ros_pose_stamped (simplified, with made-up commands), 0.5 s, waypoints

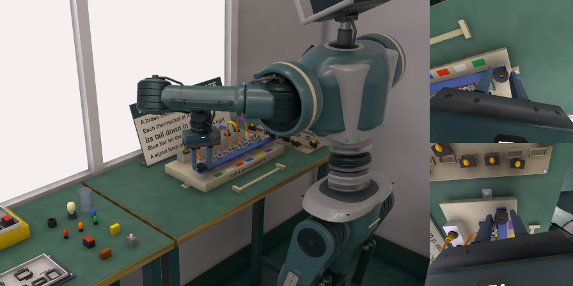R 402 -199 72, 1 0 -100, -99 -17 -1, 37. L 402 156 71, 0 0 -100, 48 88 0, 37. Base. Camera -692 1211 849, 64 -65 -42, -71 -70 0
right_pose: {position: {x: 0.4020, y: -0.1988, z: 0.0719}, orientation: {x: -0.763, y: 0.646, z: -0.001, w: 0.004}}
right_gripper: {position: 0.0371}
left_pose: {position: {x: 0.4016, y: 0.1564, z: 0.0712}, orientation: {x: -0.246, y: -0.969, z: -0.001, w: 0.001}}
left_gripper: {position: 0.0367}
base: {forward: 0.0000, left: 0.0000, turn_left: 0.000}

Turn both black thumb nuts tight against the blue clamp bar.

right_pose: {position: {x: 0.4027, y: -0.1998, z: 0.0718}, orientation: {x: -0.988, y: 0.156, z: -0.004, w: 0.002}}
left_pose: {position: {x: 0.4016, y: 0.1564, z: 0.0712}, orientation: {x: 0.305, y: -0.952, z: 0.000, w: 0.002}}
base: {forward: 0.0006, left: -0.0005, turn_left: 0.000}
